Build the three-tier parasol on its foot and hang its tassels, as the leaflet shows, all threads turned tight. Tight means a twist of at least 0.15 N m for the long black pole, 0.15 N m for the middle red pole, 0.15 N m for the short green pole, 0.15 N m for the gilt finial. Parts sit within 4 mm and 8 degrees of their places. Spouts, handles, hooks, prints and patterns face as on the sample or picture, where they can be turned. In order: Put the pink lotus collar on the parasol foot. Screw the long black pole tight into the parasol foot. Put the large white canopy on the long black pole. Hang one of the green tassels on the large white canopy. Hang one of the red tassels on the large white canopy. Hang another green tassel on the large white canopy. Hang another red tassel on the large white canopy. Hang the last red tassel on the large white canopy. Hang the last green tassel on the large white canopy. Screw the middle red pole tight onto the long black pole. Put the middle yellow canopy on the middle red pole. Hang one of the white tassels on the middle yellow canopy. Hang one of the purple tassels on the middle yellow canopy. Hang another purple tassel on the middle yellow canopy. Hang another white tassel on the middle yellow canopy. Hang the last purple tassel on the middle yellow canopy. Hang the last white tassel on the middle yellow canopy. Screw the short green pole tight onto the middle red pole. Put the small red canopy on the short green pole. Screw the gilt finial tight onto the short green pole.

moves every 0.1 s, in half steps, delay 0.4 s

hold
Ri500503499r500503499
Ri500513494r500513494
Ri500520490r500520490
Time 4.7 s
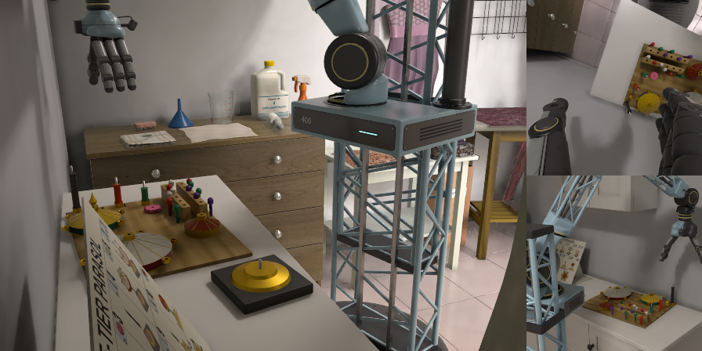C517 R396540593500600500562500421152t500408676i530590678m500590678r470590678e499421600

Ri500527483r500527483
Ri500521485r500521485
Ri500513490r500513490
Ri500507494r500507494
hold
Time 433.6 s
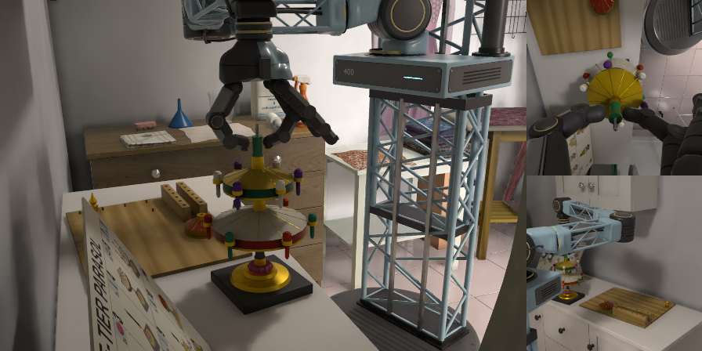C517 R495555463500600500595500531024t500475658i530624657m500522659r470625657e466501573

R503500504500502500500t500504500m500496500e499476506
R503500504500504500500t500504500m500496500e500462504
Rt500504500m500496500e501462503
R502500501500502500500t500503500m500496500
R500500500500504500500t500498500m500496501
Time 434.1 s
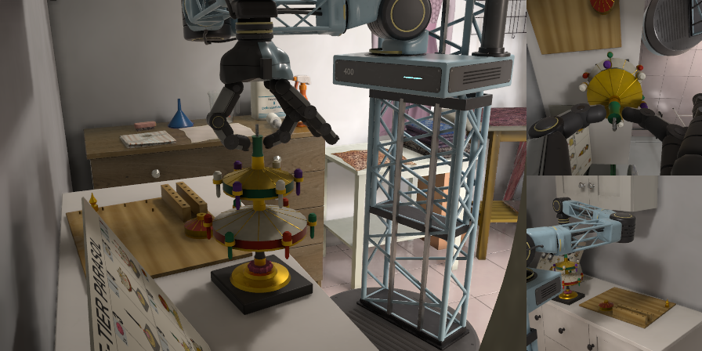C517 R495555463500600500595500530020t500477658i530624657m500520659r470625657e465501574

R502502501t500500499m500499499
R500506500500508500500t500503498i500497503m500495497r500496504
R500506500500532500500t500507497i500494505m500491495r500493506e500500500
R500504500500558500500t500507497i500493506m500490495r500493506e500500500
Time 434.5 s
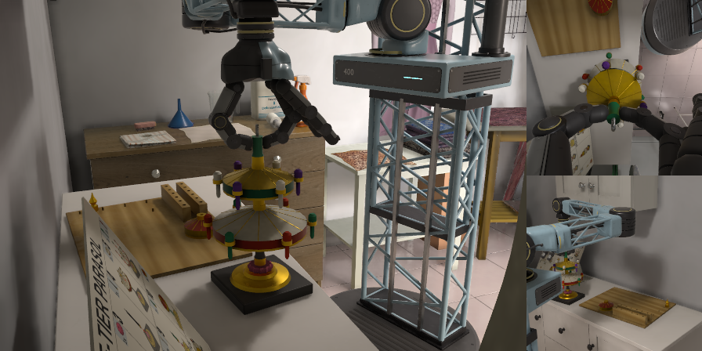C517 R495555463499600500596500528014t500479658i530624657m500517660r470625657e466496574

R501504498500578500500t500507497i500492506m500490495r500492506
R499502497500586500500t500507497i500492506m500490496r500492506e500496500
R499502497500588500500i500492505r500492506
R497502496500588500500i500492505r500492505e500498500
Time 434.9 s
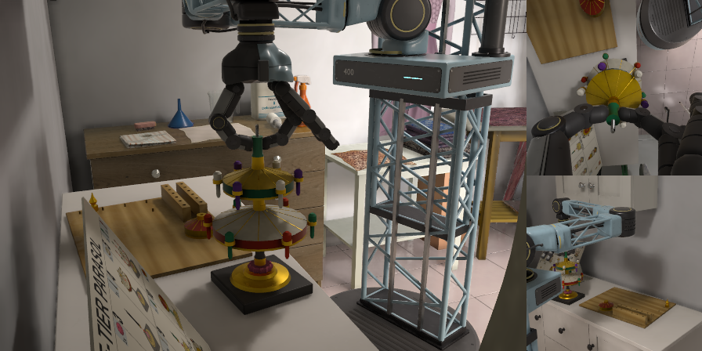C517 R496555463499600500600501507011t500480657i530619661m500515658r470619662e466495574

R497500496501588498500i500492505r500492505e500500500
R496500495501588498500i500492505m500489495
R495500497500590500500i500492505r500494503e501492498
R496500498500590500500i500491504
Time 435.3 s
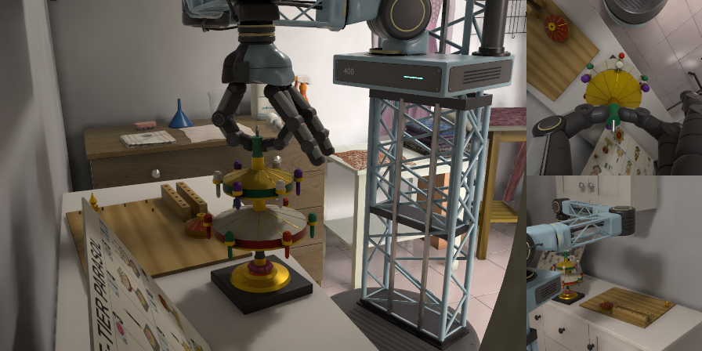C517 R496556463499600500590501456011t500481657i530611667m500515659r470611668e466494574

R497500501500588500500i500492504r500496502e500496500
R497500501500588500500r500495502
R499500502500588500500e500492504
R499500502500588500500e500494504
